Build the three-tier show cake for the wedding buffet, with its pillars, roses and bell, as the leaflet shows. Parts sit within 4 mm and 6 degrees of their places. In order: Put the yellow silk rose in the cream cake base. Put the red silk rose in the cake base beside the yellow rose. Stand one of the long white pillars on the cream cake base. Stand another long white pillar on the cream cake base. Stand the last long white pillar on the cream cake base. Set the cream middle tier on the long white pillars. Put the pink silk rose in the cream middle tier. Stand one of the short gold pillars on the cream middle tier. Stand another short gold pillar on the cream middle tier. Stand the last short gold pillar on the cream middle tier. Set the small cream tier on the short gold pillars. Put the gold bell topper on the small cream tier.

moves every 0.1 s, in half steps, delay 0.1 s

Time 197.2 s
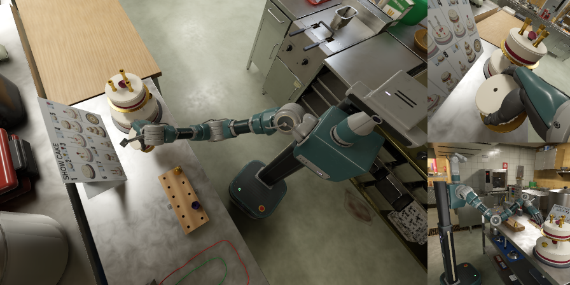C566 R433709345479598493450495586096t516492623i521613619m504611623r487609620l472606600e523708357

R467462491516494472500
R469464491514494473500
R472468493512494479500
R480474494509494482500
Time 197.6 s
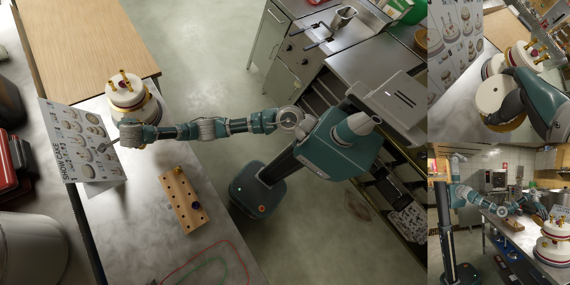C566 R426701344501600505445496583096t516492623i521612619m504611623r488609621l472606600e511691350

R487480495507496488500t497519502
R491484495505498493500
R496492497503498496500
R502496499
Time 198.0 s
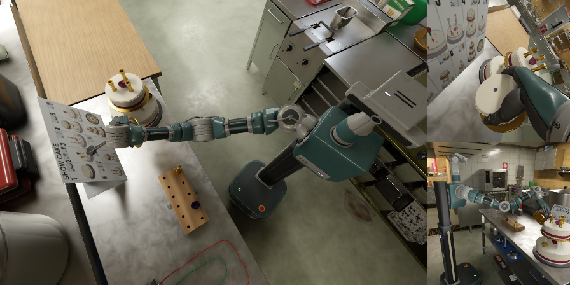C566 R422698343510599510442497582096t516492623i521612619m504611623r488609621l472606600e506680344

hold
hold
R506484508498502505500
R505472515495502509500
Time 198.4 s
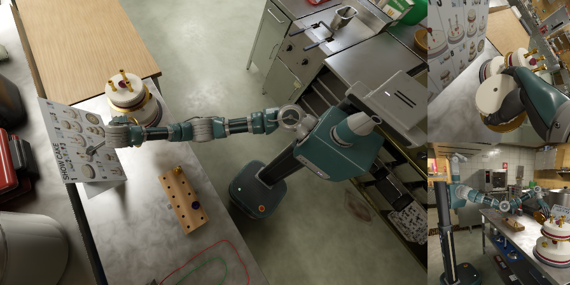C566 R422697343508599509443497582096t516492623i521612619m504611623r488609621l472606600e506681345

R505458524494502514500
R506448530491504518500
R507436539488504521500t496519502i498491503
R507428543485504525500e502496541
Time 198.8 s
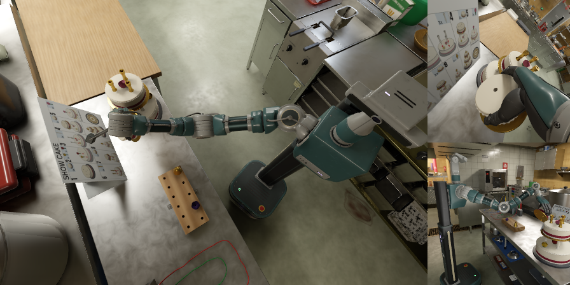C566 R422688348498600504445496583096t516492623i521612619m504611623r488609621l472606600e506681349

R507422548485506529500e503494543
R507422552483506530500
R506430555483506530500
R503438556485506529500
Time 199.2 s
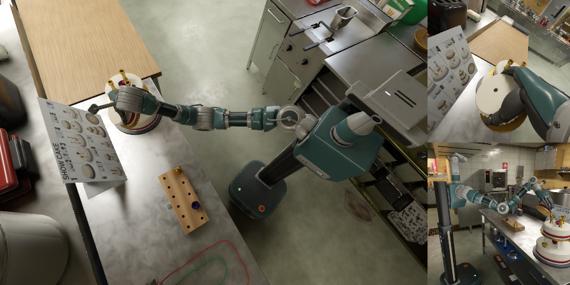C566 R422670360474596491450495586096t514492623i521612619m504611623r488609621l472606600e508681359

R500448560485506529500
R497456563483506530500
R497466568483506530500t499518502r500494502
R496472571483506530500
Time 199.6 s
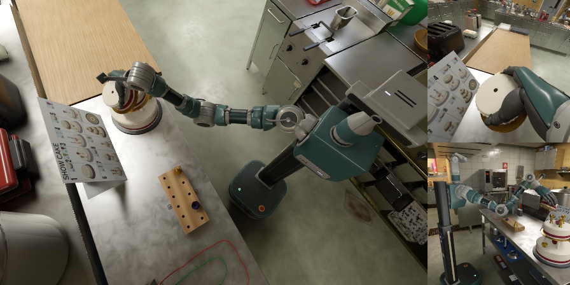C566 R420661372455588482454495589096t514492623i520612619m504611623r488609621l472606600e509682364

R494482574483506530500
R492490575485506529500
R490498571486506527500t500518502i500492503r501495501
R488504568488506526500
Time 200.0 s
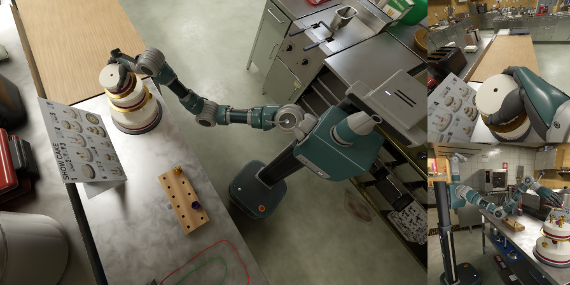C566 R416658390435571473459497591096t514492623i520612619m504611623r487609621l472606600e512687368

R491508560489506523500
R493510550491504518500r500493502
R496508538493504512500
R499506525495504509500
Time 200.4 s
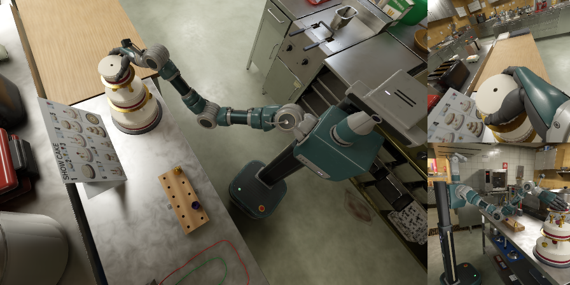C566 R414660400426560471462498592096t515492623i520612619m504611623r487609620l472606600e514690368

R502500513498502505500
hold
hold
hold
hold
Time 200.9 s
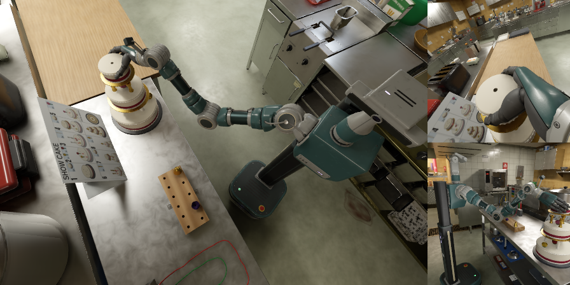C566 R413660402424557471463498593096t515492623i520612619m504611623r487609621l472606600e514691368

R502508499497500504500e504508505
R502518499496498506500
R503520501498498505500
R505514502
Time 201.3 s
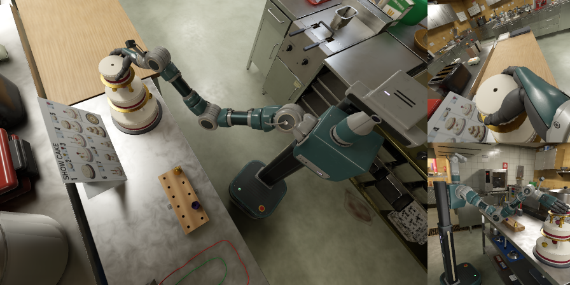C566 R413663402422555469462499593096t515492623i520612619m504611623r487609621l472606600e515693368

R504512500
R504512498
R504512500
R504510500
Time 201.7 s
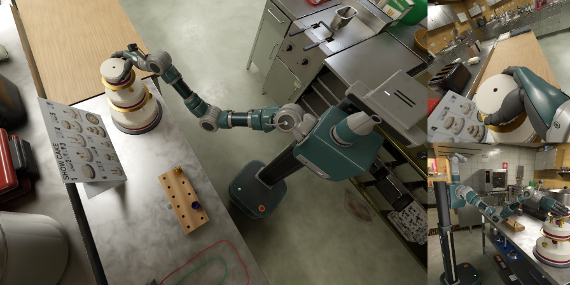C566 R413667402422555469462498593096t515492623i520612619m504611623r487609621l472606600e516696366

R503506501
hold
Rt498517502i501491503m500487502
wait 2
Rt498513502i500494503m501490502r500495502
Rt499504501i500498501m500497501r500498501
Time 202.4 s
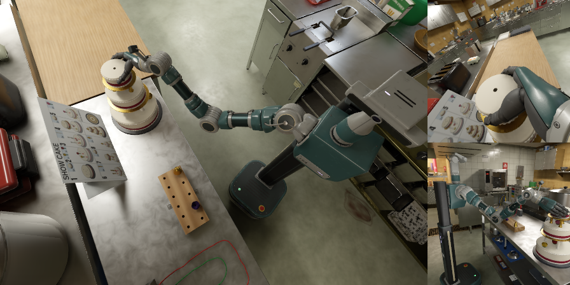C566 R413668403422555469462498593096t515490623i521613619m504611623r487609621l472606600e517697366

Rt500499500i500501500m500501500r500501500
Rt500499500i500501499m500501499r500501499l500502499
R504498498498500501500t500499500i500502498m500502498r500502498l500503498
Rt500499501i500502498m500503498r500503498l500503498
Rt500496499i500507495m500506495r500506496l500505496
Rt500487494i500513491m500510492r500508494l500509492
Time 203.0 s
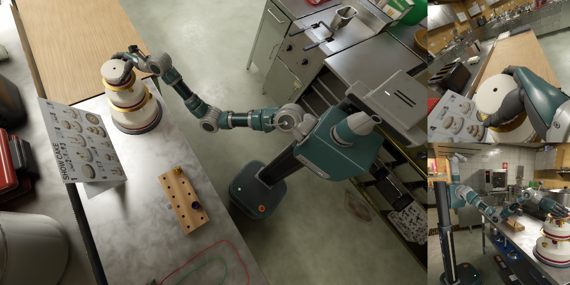C566 R413668402422554469462499593096t516486623i521616617m504615621r487612619l472609598e517697366

Rt499484491i500513491r500508495l500507494
Rt498488492i500507495m500503498r500504498l500503498
R505496502t496498497i500501499m500498501r501501500
R511480504t500503500i500497502m500496503
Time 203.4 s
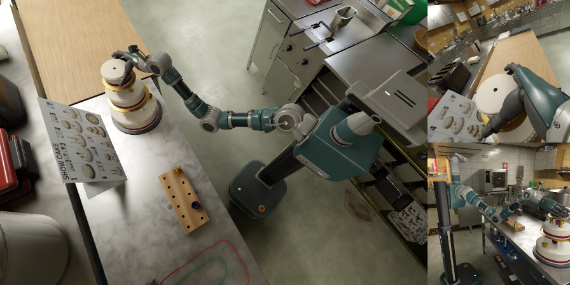C566 R413668402422554469462499593096t514472614i521628608m504623615r487620614l472617592e517697366

R518462505t501503502i500496504m500497503
R523444507t502502501i500496504m500498502r500499500
R527436509i500496504
R524446508i500495503
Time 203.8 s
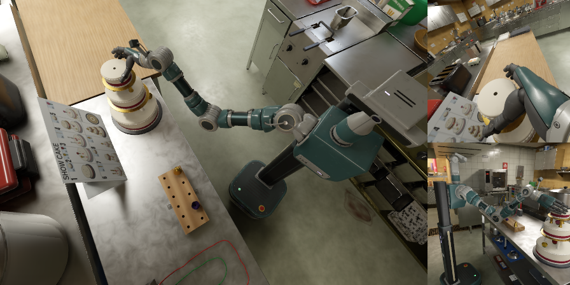C566 R415661403422554469462499593096t514475616i521625612m504619618r488619614l472616594e515694368

R518462505i500495503
R512478501i500496503
hold
hold
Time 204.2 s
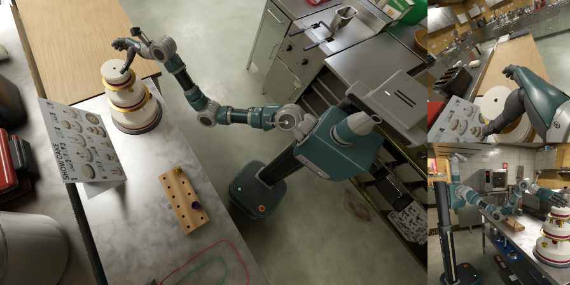C566 R418652405422554469462499593096t515476616i521619615m504619618r488619614l472616594e514690370

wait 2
Rt500501501i499498501m500492502r500499501
Rt503504503i497494504m500467501r499482503l500493505
Rt502508505i496490506m501435480r500439492l503461513
Rt502510506i496489506m502436459r502426465l506431495
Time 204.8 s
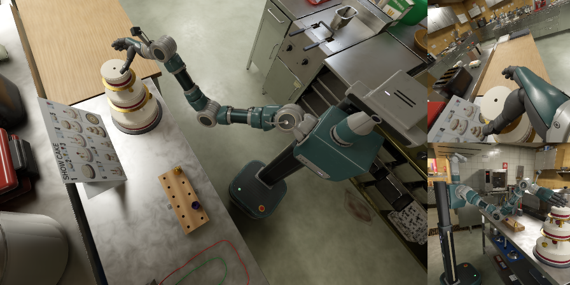C566 R418652404422554469462499593096t515477617i519616618m504608620r488615616l472614595e514690370

Rt501508505r503445449l506433466
Rt500505503m502487474r502479460l505461455
Rt498502501r501497485l502490471
Rt498501500m500499495r500500498l501500488
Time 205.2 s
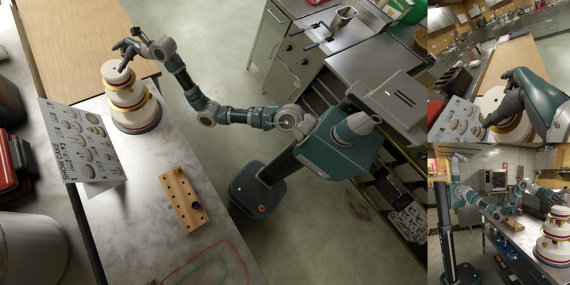C566 R418652404422554469462499593073t517487623i516606624m506545580r490541571l478539572e514690370

R505498497t498503501i499498501r500500497
R516500483t499508502i499492502
R530502466t500513501i500488501
R544506443500498500500t500513501i500489501e515536480
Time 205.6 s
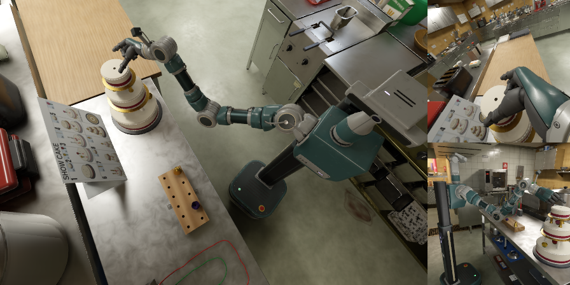C566 R420653403422554469462499593068t515490624i515602625m506544575r490541567l479539560e514691369

R553514426i500493499
R558528419502496499500i500492499
R561538415t500502498i500490499
R559546416t500507499i500489500
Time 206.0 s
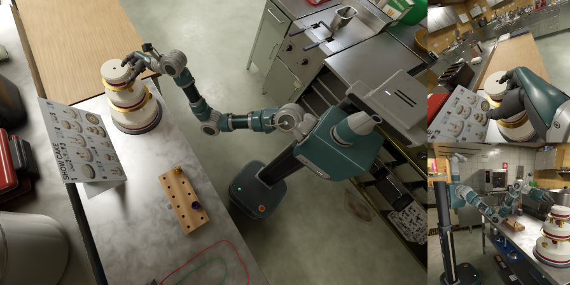C566 R430656388422554468461498592047t515504625i515589626m506544575r490540566l479539560e518701362

R556552418499496498500t500509499i500494500e545562460
R555558420t500511500i500496500e553562463
R553564426t500506500i500492499m500500499l500500499e561562462
R551568426500496500500t500500501i500498500e569560460
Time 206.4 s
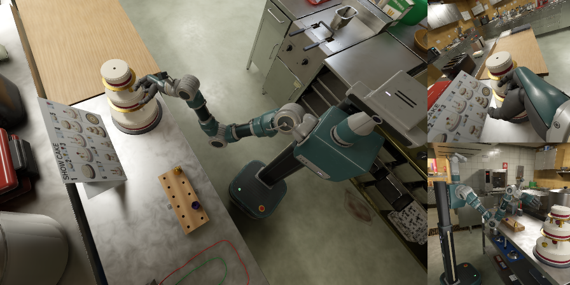C566 R442667371423555467460499591034t515512624i515579625m506544575r490540566l479539560e528714352

R549570427t500499500e575556462
R548570426499496498500t501510499i501492499m500500499r500500499l500500499e580552464
R548570428t500502499i500501500m500500501r500500501l500500501e584546466
R548568428t500501500l500500501e588542489
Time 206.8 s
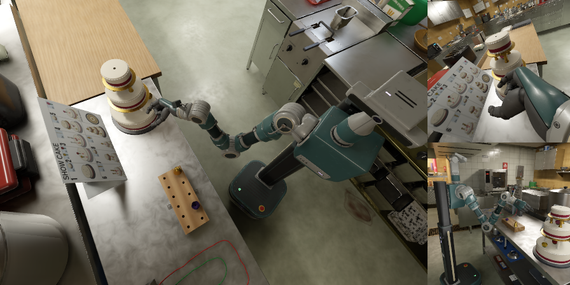C566 R453683355424555465458499591029t515515625i515575625m506544574r490540566l479539559e545727344

R548570428500498500500r500500501e587536529
R548570430500496500500e581528561
R548570430e568516572
R549572427499496498500e554506571
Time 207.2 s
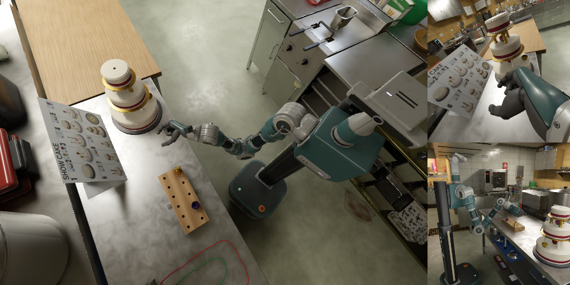C566 R463698339424555464456499590029t515516624i515577625m506543575r490540567l478539560e564735348

R548570428e539500568
R546566434e532498547
R540558441499496498500e526498530
R533546453e511498523
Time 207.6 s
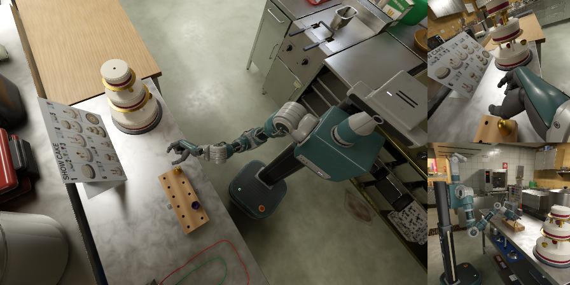C566 R474715322425555463455499589029t515516625i515577625m506544575r490540567l478539560e575736362

R523530469e507498514
R511514486e504500505
R505502496
hold
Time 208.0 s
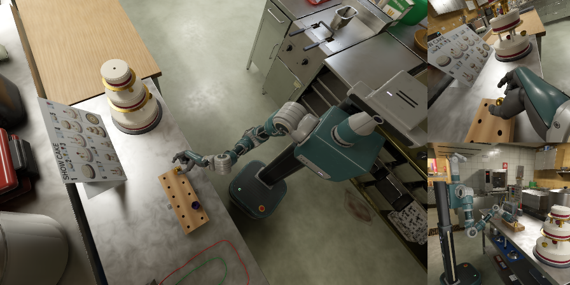C566 R478721317426555462454500589029t515516625i515577625m506544575r490540567l478539560e576736364

R502498499
hold
hold
R503514501
R504530503
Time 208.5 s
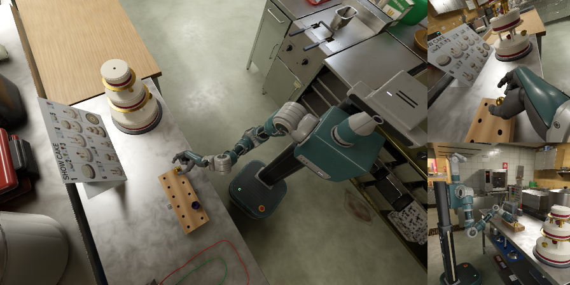C566 R478721316426556461454500589029t515516625i515577625m506544575r490540567l478539560e576736363

R504536503
R503536501
R502528499e508498512
R502520499
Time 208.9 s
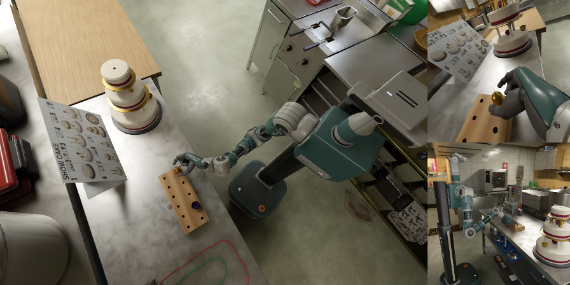C566 R478729317426556461454500589029t515516625i515577625m506544575r490540567l478539560e580736365

hold
R503502501
hold
Rt500507500i500496500
hold
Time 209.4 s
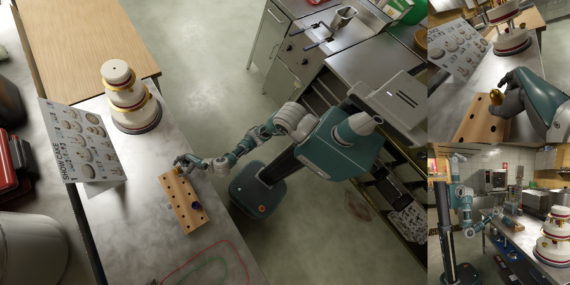C566 R478731317426556461454500589029t515516625i515577625m506544575r490540567l478539560e581735366

Ri500496500
Rt500505500i500496500
Rt500504500i500496500
Rt500504500i500496500
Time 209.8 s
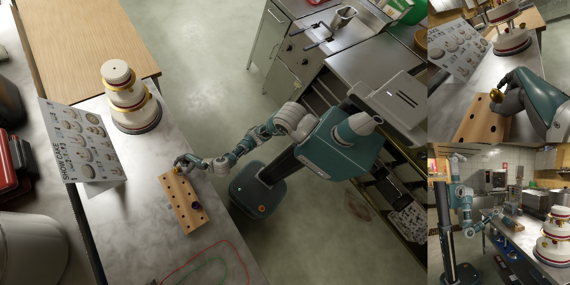C566 R478731317426556461454500589020t515523625i515573625m506543575r490540567l478539560e581735366

Rt500499500i500496500
Rt500501500i500499500
Rt500506498i500496499m500500499r500500498l501500499
Rt500509498i500496499m500500497r500500497l501500497
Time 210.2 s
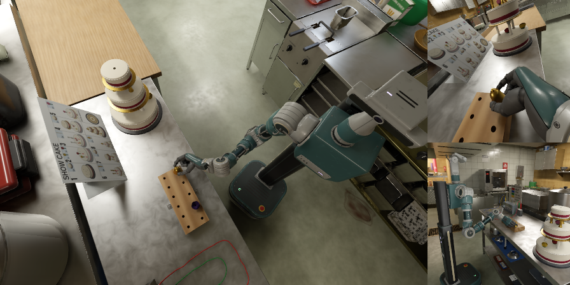C566 R478731317426556461454500589018t515524625i516570625m506543575r490540567l478539560e581735366

R502486499i500495499
R502466499i500494499m500500497r500500497l501500497
R503446501i501493499m500500497r500500497l501500497
R502432504m500500497e464498491
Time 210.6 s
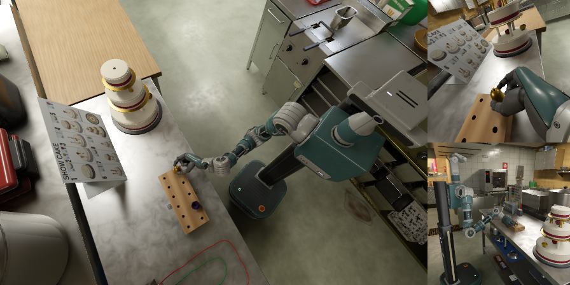C566 R478727317426556461454500589016t515526624i515570625m506544572r490540563l479539557e579736365

R493428512t501507499m500500497r500500497l500500498e454496493
R481434529500502500500m500500497r500500497l500501498e453492498
R468434544t501508498i500492498m500500497e447488505
R459430558500504500500m500500497r500501498l500501498e439482512
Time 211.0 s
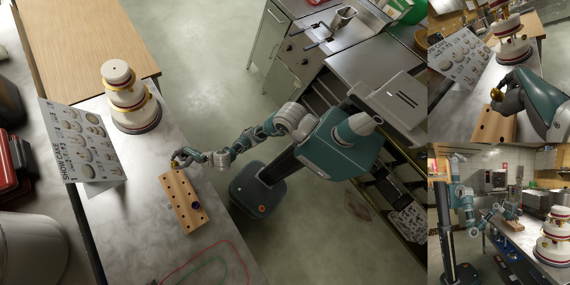C566 R476713320426556462454500589015t515526624i516570625m506544568r490540560l479539554e571735363

R453426565t501509498i501491498m500500497r500501498e435478513
R453424567501504502500m500501498e434474514
R454424566501506502500m500501498r500501498l500501499e432470515
R453424565t501510498i501491498e431466513
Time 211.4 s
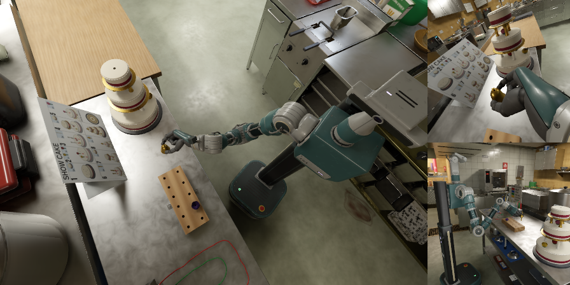C566 R464696335425556464457500590015t515526624i515570625m506544564r490541558l479540552e553728367

R453424565500504500500i501490498r500501499l500501499e434460514
R454426566500506500500r499501499l500501499e434456516
R454424566e438452519
R454426566501504502500i501489498r500501499e442450517
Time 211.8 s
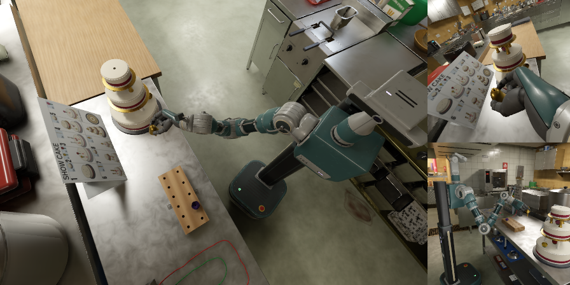C566 R454682348424556466459500591016t515527624i515570625m506545563r490542556l478541551e542722369

R454424566501504502500t501511498e442446519
R454424566500506500500r500501500e446440522
R454424566t502512497e451436523
R454426566501504502500i502488497e456436524
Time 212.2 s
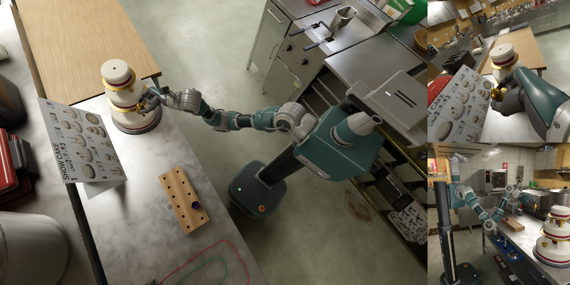C566 R441664364423556469463500593015t515527624i515569625m506545563r490543556l478542551e527706374

R453430569501504502500t502514496i502486496e460436524
R452432572501506502500e466432525
R452436574e471430527
R450442575501504502500e475432527
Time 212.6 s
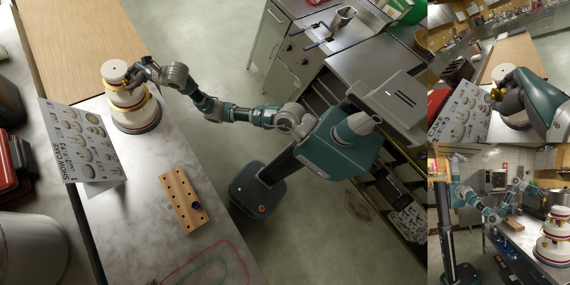C566 R431651377422556471465499594015t515527624i515569625m506545563r490543556l478542551e520695379

R449452578501506502500e482434527
R449466578e488440526
R457480567500504500500
R471494550
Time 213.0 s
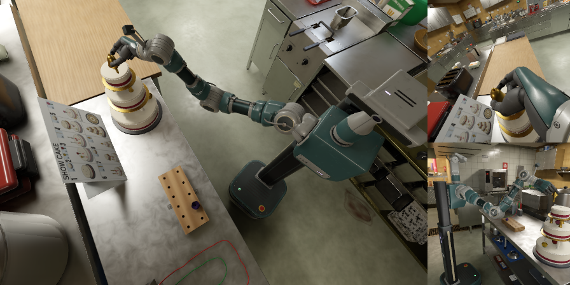C566 R419641394422556474468499595015t515527624i515569625m506545563r490543556l478542551e516680385

R483508530501502502500
R494524514
R498526505
hold
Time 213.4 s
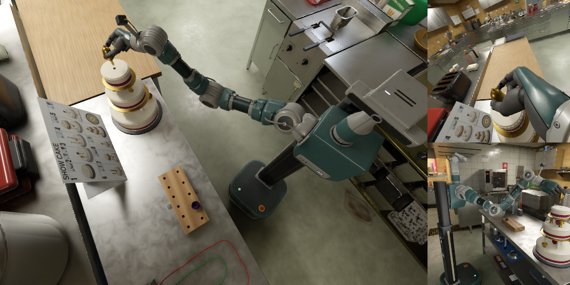C566 R414642402421556475469499595015t515527624i515569625m506545563r490543556l478542551e516678386

hold
hold
hold
R499510503503500501500
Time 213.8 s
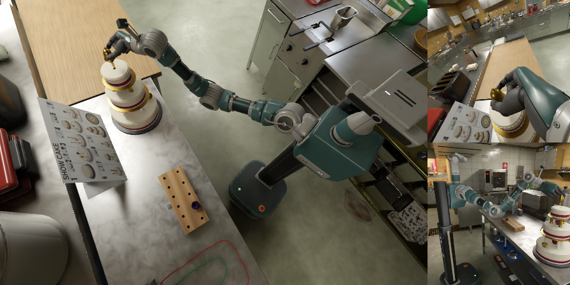C566 R414644403421556475469499595015t515527624i515569625m506545563r490543556l478542551e516679385

R496520506504500500500
R498522505
R503518501
R504522500
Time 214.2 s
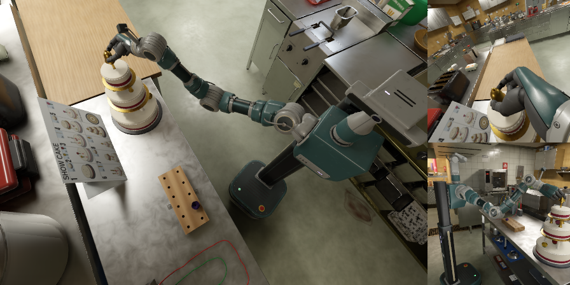C566 R412648404421557476469497595015t515527624i515569625m506545563r490543556l478542551e516681384

R504530498
R504530498
R504524500
R504512500t500514497
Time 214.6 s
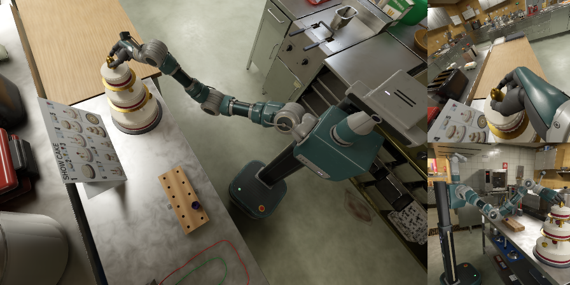C566 R413655403421557476469497595015t515527624i515569625m506545563r490543556l478542551e518687382

hold
hold
hold
Rt501511497i502489497
Rt500504499i500496499
